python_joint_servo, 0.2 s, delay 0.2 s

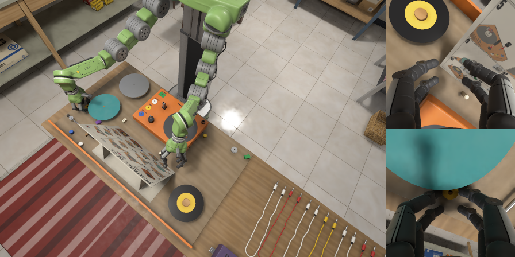R joints 2 63 1 40 133 130 101, 704 -221 27, 0 0 -100, 87 50 0, 26, tips 18 -21 147, 18 21 147, -18 20 146, -18 -20 146. L joints 20 22 49 59 137 124 -113, 661 411 134, 47 17 -87, 60 -78 17, 42, tips 18 29 146, 18 -29 146, -18 -30 147, -18 30 147. Torso joints 638. Base. Camera 876 588 1114, -39 -20 -90, -61 78 10
right.servo_j([0.040, 1.091, 0.016, 0.704, 2.322, 2.271, 1.758])
right.gripper.move(0.026)
right.move_thumb(0.018, -0.021, 0.147)
right.move_index(0.018, 0.021, 0.147)
right.move_middle(-0.018, 0.020, 0.146)
right.move_ring(-0.018, -0.020, 0.146)
left.servo_j([0.352, 0.378, 0.857, 1.030, 2.386, 2.164, -1.981])
left.gripper.move(0.042)
left.move_thumb(0.018, 0.029, 0.146)
left.move_index(0.018, -0.029, 0.146)
left.move_middle(-0.018, -0.030, 0.147)
left.move_ring(-0.018, 0.030, 0.147)
torso.move(0.638)
base.move(0.000, 0.000, 0.000)

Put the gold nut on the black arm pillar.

right.servo_j([0.045, 1.121, 0.006, 0.678, 2.329, 2.262, 1.758])
right.gripper.move(0.006)
right.move_thumb(0.018, 0.000, 0.138)
right.move_index(0.018, -0.007, 0.134)
right.move_middle(-0.018, -0.006, 0.135)
right.move_ring(-0.018, 0.007, 0.135)
left.servo_j([0.352, 0.377, 0.857, 1.031, 2.386, 2.164, -1.981])
left.move_ring(-0.018, 0.030, 0.146)
